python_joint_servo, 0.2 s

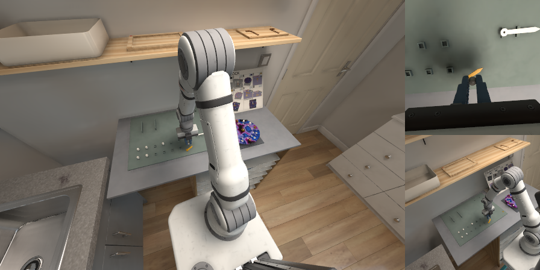R joints -3 25 126 1 28 7, 478 24 64, 1 1 -100, -8 -100 -1, 12. Torso joints 578. Base. Head -21 50. Camera -4 122 705, 60 -23 -76, -36 -93 0
arm.servo_j([-0.054, 0.440, 2.201, 0.011, 0.488, 0.128])
arm.gripper.move(0.012)
torso.move(0.578)
base.move(0.000, 0.000, 0.000)
head.move(-0.372, 0.869)

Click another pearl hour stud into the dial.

arm.servo_j([0.083, 0.417, 2.221, -0.001, 0.492, 0.002])
arm.gripper.move(0.000)
